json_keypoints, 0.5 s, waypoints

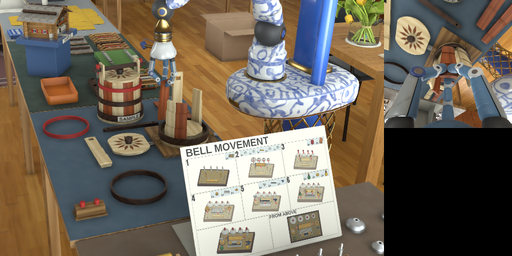R 456 -70 203, -1 4 -100, -98 18 2, 7, tips 0 -11 145, 7 4 144, -14 7 146. Base. Camera 1337 1449 899, -50 -75 -44, -84 53 4
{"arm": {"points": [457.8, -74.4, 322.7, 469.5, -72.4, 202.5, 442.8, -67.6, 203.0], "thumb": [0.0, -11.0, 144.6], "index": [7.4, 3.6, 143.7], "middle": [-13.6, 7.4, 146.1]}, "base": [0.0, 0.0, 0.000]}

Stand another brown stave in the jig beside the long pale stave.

{"arm": {"points": [450.1, -78.3, 318.9, 455.8, -72.3, 198.7, 435.3, -70.6, 199.6], "thumb": [-1.0, -5.9, 141.5], "index": [2.4, 8.6, 142.7], "middle": [0.4, -4.6, 136.1]}, "base": [0.2, -0.1, 0.000]}
